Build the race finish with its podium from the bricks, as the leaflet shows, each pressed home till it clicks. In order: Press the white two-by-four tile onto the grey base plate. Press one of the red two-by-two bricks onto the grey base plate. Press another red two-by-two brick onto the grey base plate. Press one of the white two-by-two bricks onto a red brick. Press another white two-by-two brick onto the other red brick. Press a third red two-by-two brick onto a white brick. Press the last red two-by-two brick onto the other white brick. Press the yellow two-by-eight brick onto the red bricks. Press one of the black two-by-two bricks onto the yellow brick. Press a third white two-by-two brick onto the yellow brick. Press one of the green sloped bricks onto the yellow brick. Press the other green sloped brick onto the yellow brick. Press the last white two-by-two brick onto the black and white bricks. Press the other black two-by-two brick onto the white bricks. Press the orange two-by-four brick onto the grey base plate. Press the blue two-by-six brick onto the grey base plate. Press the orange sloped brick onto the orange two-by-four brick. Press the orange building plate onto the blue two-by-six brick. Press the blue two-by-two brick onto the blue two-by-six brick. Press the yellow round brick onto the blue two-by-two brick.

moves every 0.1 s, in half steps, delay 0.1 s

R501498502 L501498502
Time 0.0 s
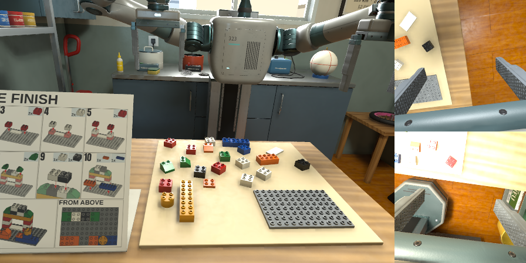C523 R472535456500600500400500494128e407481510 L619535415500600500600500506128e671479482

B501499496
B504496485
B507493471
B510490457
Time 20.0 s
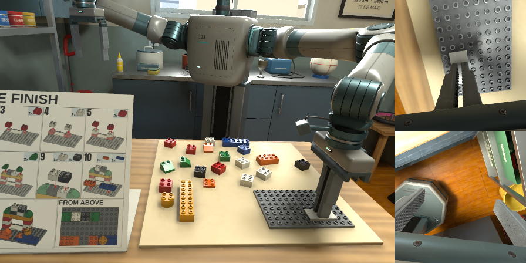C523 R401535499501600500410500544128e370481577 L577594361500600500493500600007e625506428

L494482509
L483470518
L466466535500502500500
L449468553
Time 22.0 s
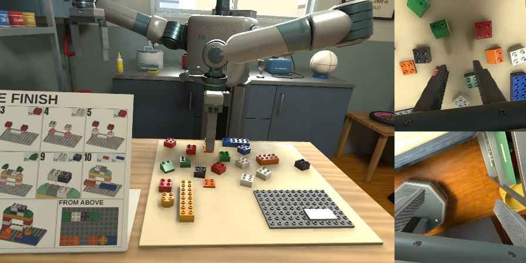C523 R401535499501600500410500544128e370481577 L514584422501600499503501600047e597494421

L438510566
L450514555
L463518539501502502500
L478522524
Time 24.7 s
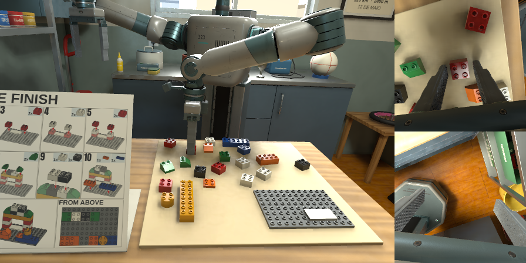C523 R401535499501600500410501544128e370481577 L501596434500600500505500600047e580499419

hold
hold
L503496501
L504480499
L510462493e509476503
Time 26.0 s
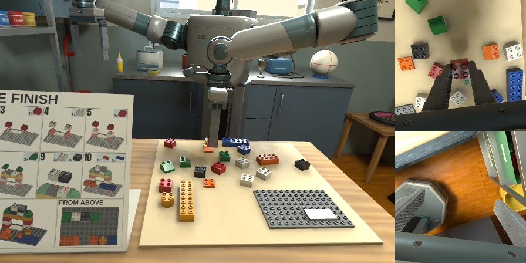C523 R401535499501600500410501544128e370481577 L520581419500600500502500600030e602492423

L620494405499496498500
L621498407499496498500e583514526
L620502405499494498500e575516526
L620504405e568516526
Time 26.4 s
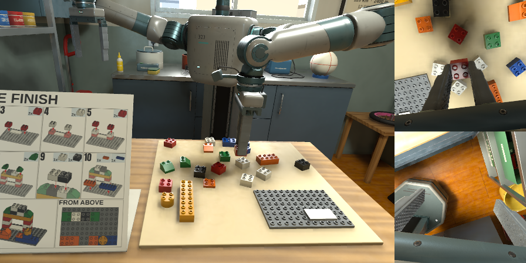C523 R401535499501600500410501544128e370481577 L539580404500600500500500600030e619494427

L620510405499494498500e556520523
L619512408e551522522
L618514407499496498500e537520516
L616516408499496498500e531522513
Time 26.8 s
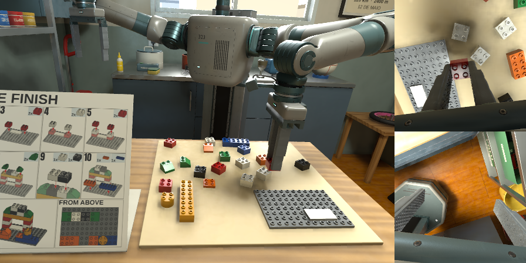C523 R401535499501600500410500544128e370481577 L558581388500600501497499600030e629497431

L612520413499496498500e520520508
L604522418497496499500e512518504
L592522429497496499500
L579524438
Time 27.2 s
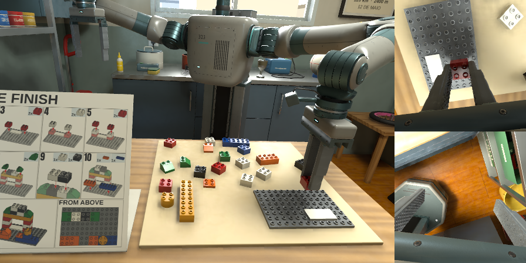C523 R401535498501600500410500544128e370481577 L576585374500600501495499600030e634500434

L565524449
L551524461499498498500
L535524474
L519522485
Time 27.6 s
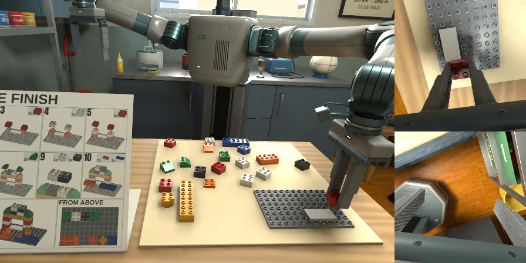C523 R401535498501600500410500544128e370481577 L587589365500600501494499600030e634503433

L510514493
hold
L501500502498500501500
hold
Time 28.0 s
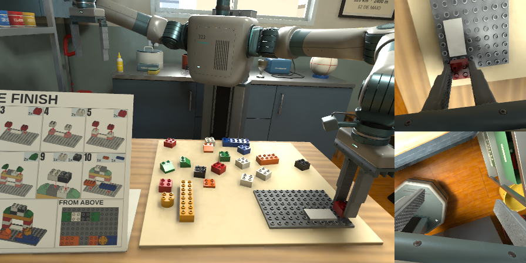C523 R401535498501600500410500544128e370481577 L590592362501600501493499600030e634505433

hold
hold
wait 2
L497496502
hold
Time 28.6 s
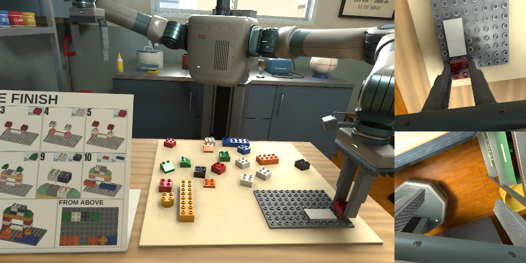C523 R401535498501600500410500544128e370481577 L590592363500600500493500600030e634505433

hold
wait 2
L498500501
L496504501
L494506502
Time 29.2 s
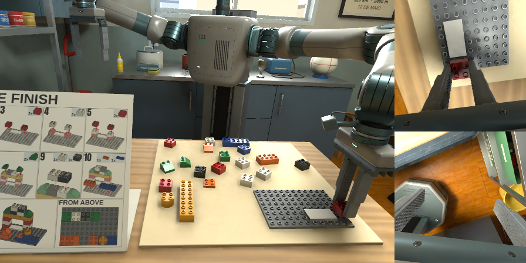C523 R401535498501600500410500544128e370481577 L589592363500600500493500600030e634505433

L495506503
L497504502
L498504501
L500508500
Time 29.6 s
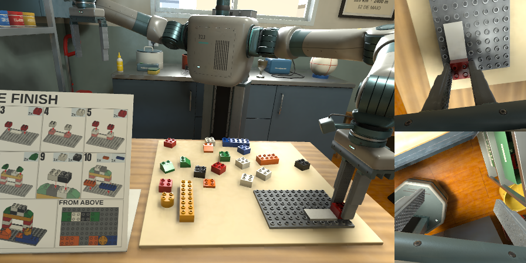C523 R401535498501600500410500544128e370481577 L589593362500600500493500600030e633505433

L501514502
L501520502
L501526502
L501526502
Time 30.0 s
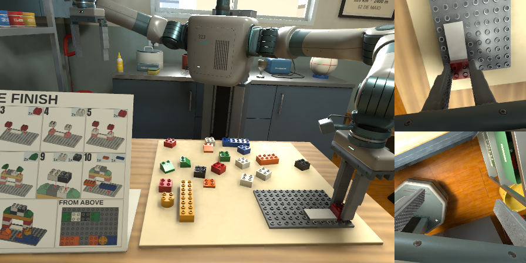C523 R401535499501600500410500544128e370481577 L588594362500600500493500600030e633506432

L502520503
L502508503
L502494503
L502492503
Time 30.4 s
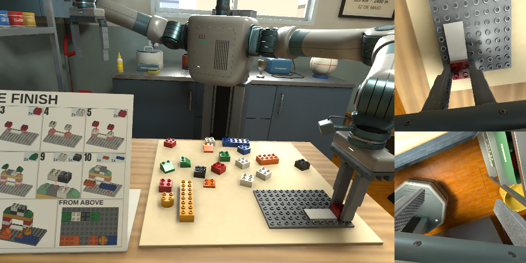C523 R401535499501600500410501544128e370481577 L588594362500600500493500600030e633506432

hold
hold
hold
hold
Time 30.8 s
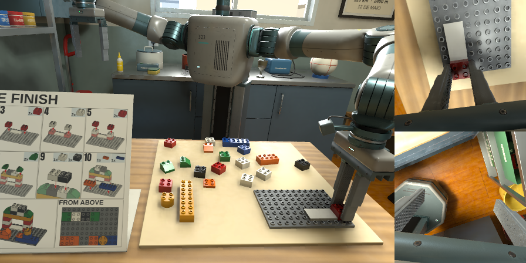C523 R401535498501600500410500544128e370481577 L589594362500600500493500600030e633506432

hold
hold
L498508501
L499516503
L499508503
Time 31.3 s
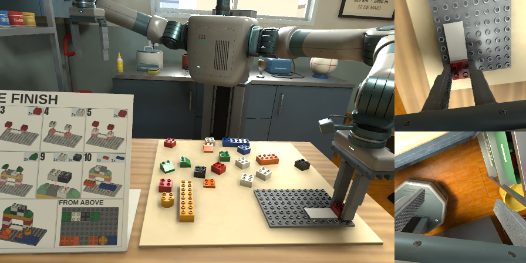C523 R401535498501600500410500544128e370481577 L589594362500600500493500600030e633506433

L501498502500500500510
L501498502500500500509
L501496502
hold
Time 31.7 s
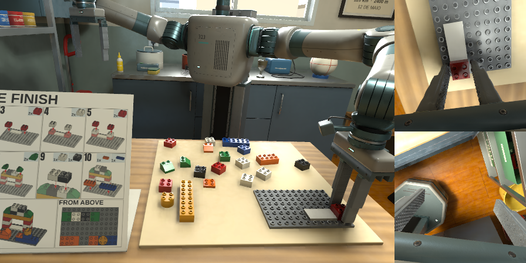C523 R401535498501600500410500544128e370481577 L589594362500600500493500600039e633506432

L499492503
L499478503
L496462505500498500508
L480450516500492500500e494472499
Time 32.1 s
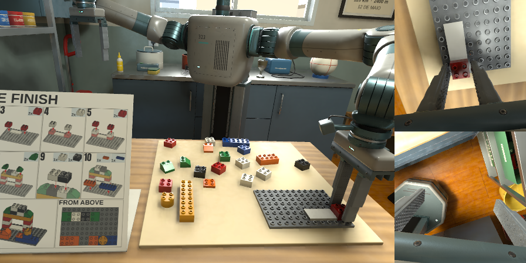C523 R401535499501600500410500544128e370481577 L589593362500600500493500600039e633506433

L456448532500486500500
L426456552500476500500
L405466566500468500500
L389476575500462500500
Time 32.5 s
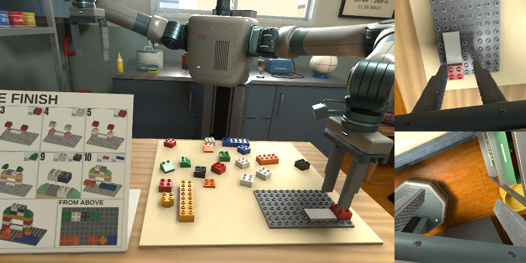C523 R401535499501600500410500544128e370481577 L583586366500600500486500599047e634502433

L380482580500460500500
L378486584501460502500e452476479
L376490585501458502500e443476476
L378494587501458502500
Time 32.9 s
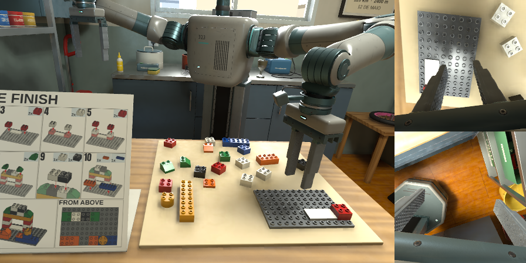C523 R401535498501600500410500544128e370481577 L564583378500600499466501594047e629498431

L378498587501458502500
L380502583501460502500
L386506578501462502500
L396510572500466500500
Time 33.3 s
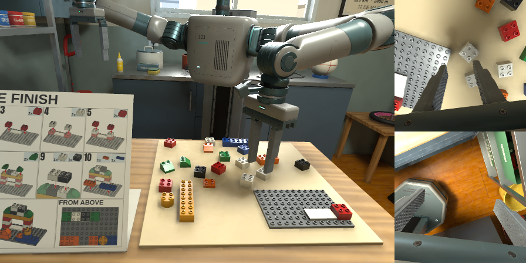C523 R401535499501600500410500544128e370481577 L544582391500600500445500583047e619495427

L409512566500468500500e423492479
L423514554501474502500e433496482
L438518544501478502500e442500486
L459522532501486502500
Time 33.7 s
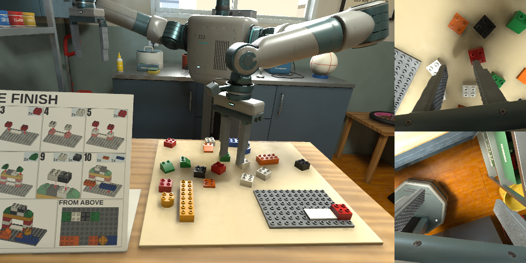C523 R401535499501600500410500544128e370481577 L528584402501600499430501572047e607494424

L474524522501490502500
L486518512
L494510506
hold
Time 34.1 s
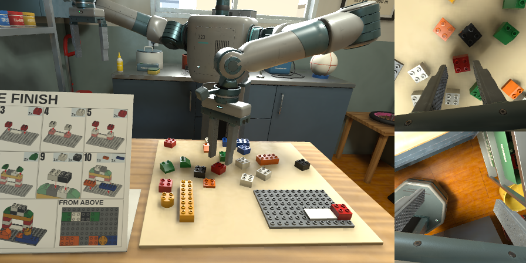C523 R401535499501600500410500544128e370481577 L522588406500600500426500567047e602495422

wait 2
L503498501
hold
L504498499
hold
L504500499
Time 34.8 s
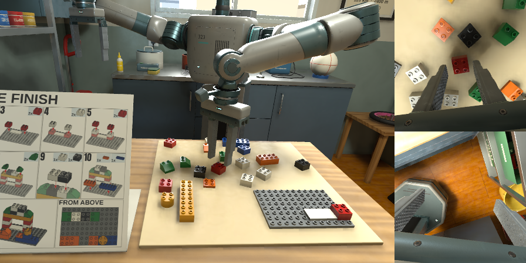C523 R401535499501600500410500544128e370481577 L522589406500600500425500567047e602495422

hold
hold
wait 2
L501518504500498500500
L500534507500494500500
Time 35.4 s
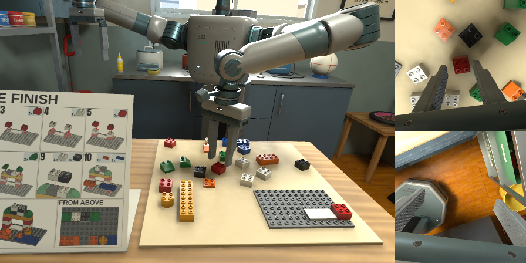C523 R401535499501600500410500544128e370481577 L522589406500600500425500567047e602495422

L502540506
L501532504
L501520502
L501508502
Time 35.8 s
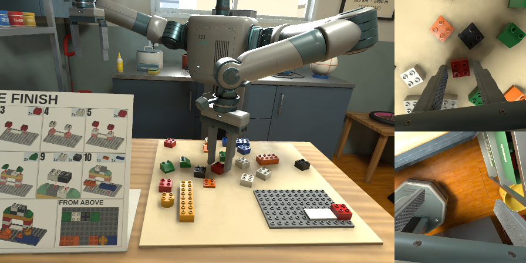C523 R401535499501600500410500544128e370481577 L522594406500600500424500565047e601498421

hold
hold
hold
hold
L503498501500500500471
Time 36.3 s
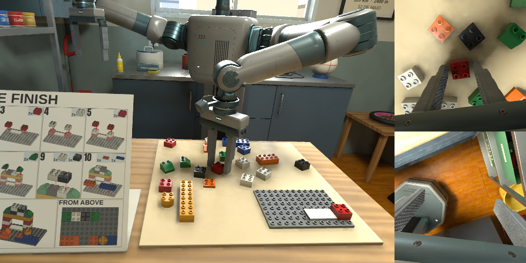C523 R401535499501600500410500544128e370481577 L522596407500600500424500565047e601499421

hold
hold
hold
L503490501
L505474497500502500500
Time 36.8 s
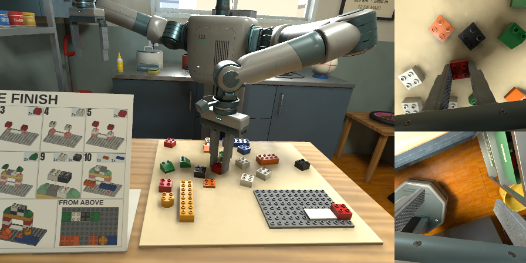C523 R401535499501600500410500544128e370481577 L522595406500600500424500565030e601499421

L516458484500508500500
L531448467500518500500
L551448447500528500500e537480512
L569456427500538500500
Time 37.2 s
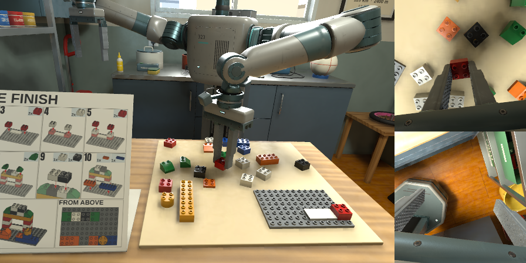C523 R401535499501600500410501544128e370481577 L525589403500600500428500569030e604497422

L584466413500544500500
L590478404500548500500
L595488401499548498500
L594496399499550498500
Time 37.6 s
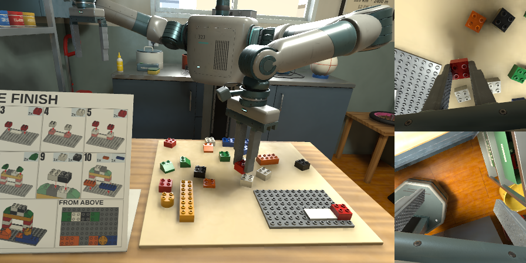C523 R401535499501600500410501544128e370481577 L540584387500600501449499586030e614497425

L591502403497550499500e522518504
L588506405497548499500e513520501
L582512414497544499500e507520500
L573516422497540499500e501522497
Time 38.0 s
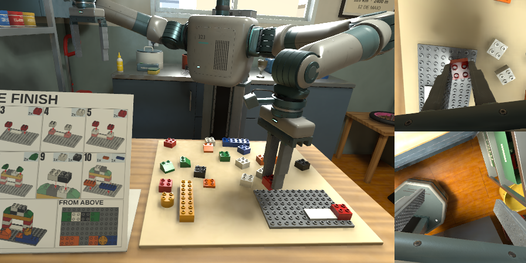C523 R401535499501600500410500544128e370481577 L554585371500600501474499597030e617500426

L562520434500534500500e496524498
L549524448500526500500e489522495
L536528464499518498500
L523526480497512499500
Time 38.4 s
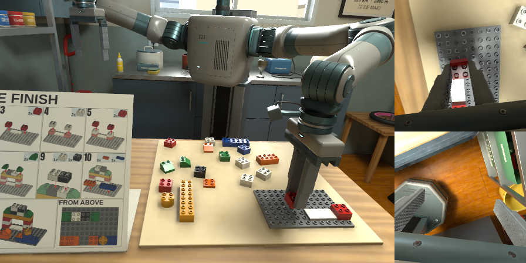C523 R401535499501600500410500544128e370481577 L562589363500600501489499599030e617502425

L511520491
hold
hold
hold
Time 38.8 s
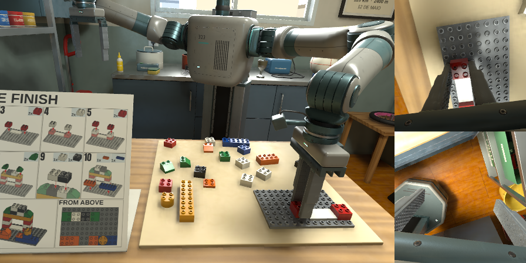C523 R401535499501600500410500544128e370481577 L564592361500600500493500600030e617504425

hold
hold
hold
L499498503
L498498504
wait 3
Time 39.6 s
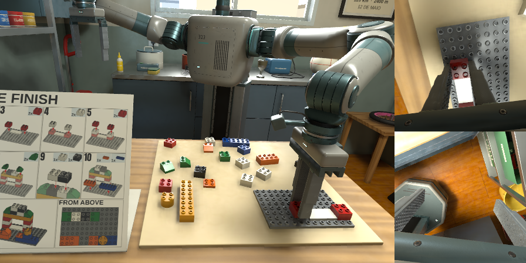C523 R401535499501600500410500544128e370481577 L564592361500600500493500600030e617505425

L504498502
L507500503
L509502503
L508506504
L506506501
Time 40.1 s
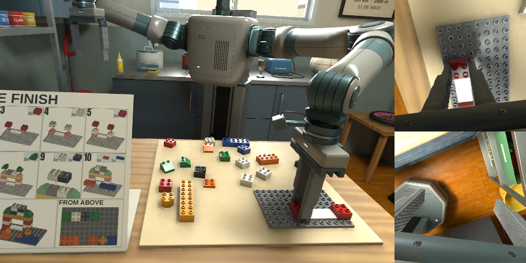C523 R401535499501600500410500544128e370481577 L564592361500600500493500600030e617505425

L504506499
L503508501
L501514502
L501520502
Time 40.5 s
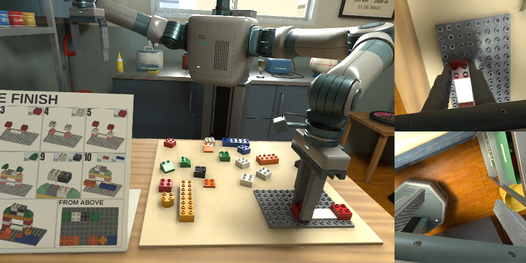C523 R401535499501600500410500544128e370481577 L565593361500600500493500600030e617505425

L501526502
L501526502
L502520503
L502506503
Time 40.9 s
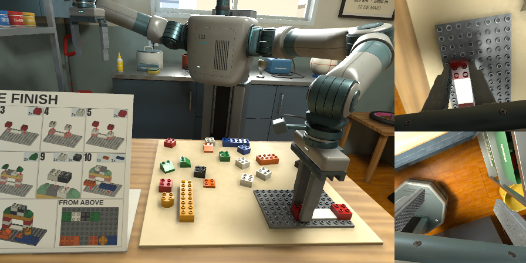C523 R401535499501600500410501544128e370481577 L565594361500600500493500600030e617506425

L502494503
L502492503
hold
hold
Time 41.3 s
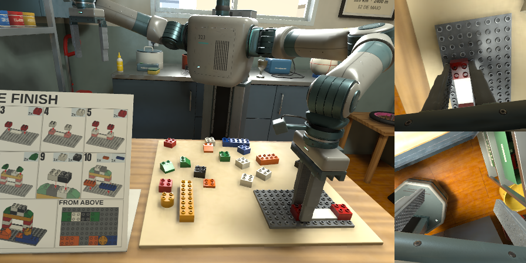C523 R401535498501600500410500544128e370481577 L565594361500600500493500600030e617506425

hold
hold
hold
hold
L501508502
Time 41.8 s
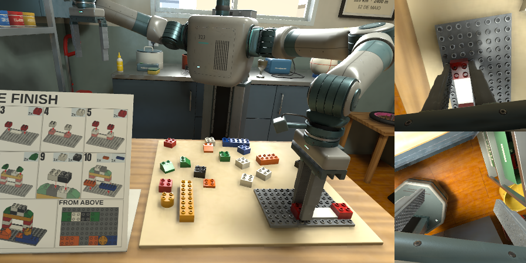C523 R401535499501600500410500544128e370481577 L565593361500600500493500600030e618505425

L501516502
L501510502
L501500502500500500510
L501498502500500500509
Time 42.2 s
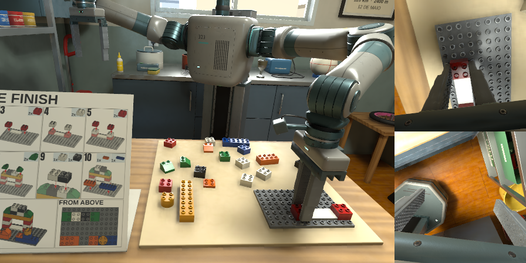C523 R401535499501600500410500544128e370481577 L565594361500600500493500600030e617506425

hold
hold
L499492503
L499478503
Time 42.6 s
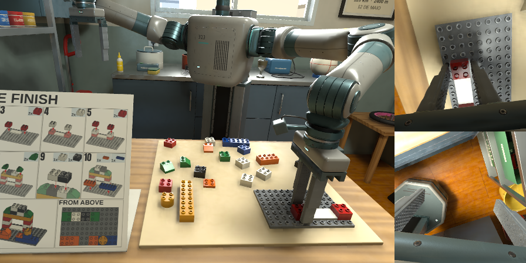C523 R401535498501600500410500544128e370481577 L565594361500600500493500600039e617506425

L498462504500500500508
L488446518500506500500
L474440537500514500500
L452448566500524500500
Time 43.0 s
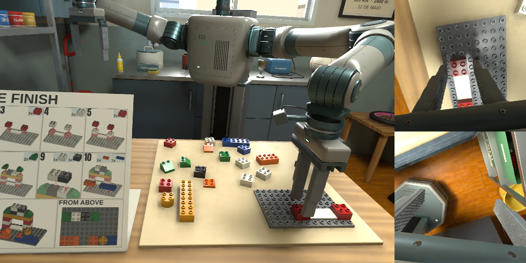C523 R401535498501600500410500544128e370481577 L564588362500600500494500600047e618504426

L435460587500532500500e503470505
L425476601500538500500e496478501
L425488603502540499500e489484498
L430500597503536501500e485490496
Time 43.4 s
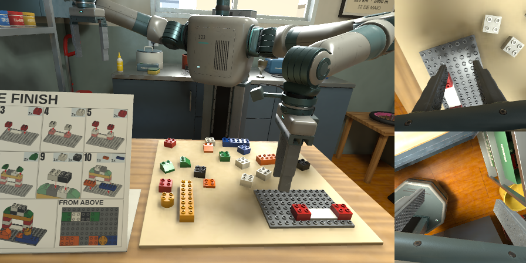C523 R401535499501600500410500544128e370481577 L554582375500600499512501599047e620499427

L438508587503532501500
L448516573501528502500
L458522559501522502500
L470526542501516502500
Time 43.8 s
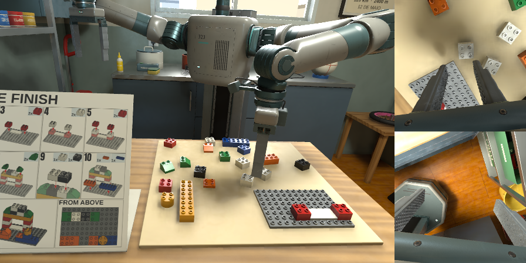C523 R401535499501600500410500544128e370481577 L544584388500600499530500596047e618498426

L483528526
hold
L499512506
hold
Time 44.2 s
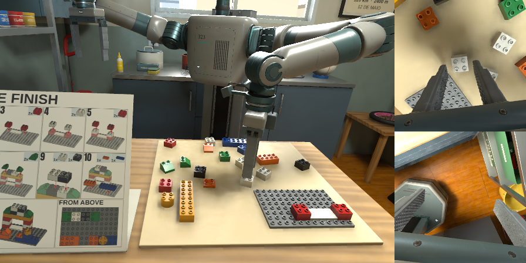C523 R401535499501600500410500544128e370481577 L541588392500600500535500594047e617499426

hold
hold
L501520502500502500500
L501540502
L501546502
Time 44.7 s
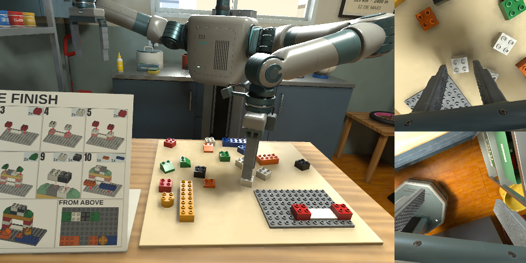C523 R401535499501600500410500544128e370481577 L540589392500600500535500594047e616500425

L501536502
L501520502
hold
hold
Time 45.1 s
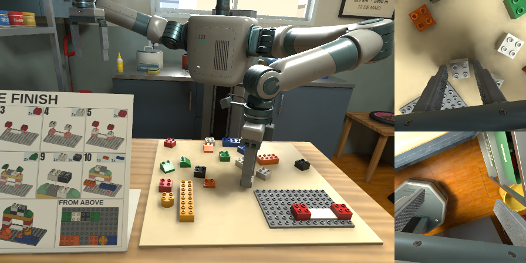C523 R401535498501600500410500544128e370481577 L540596392500600500535500594047e616503425

hold
hold
L501498502500500500471
hold
hold
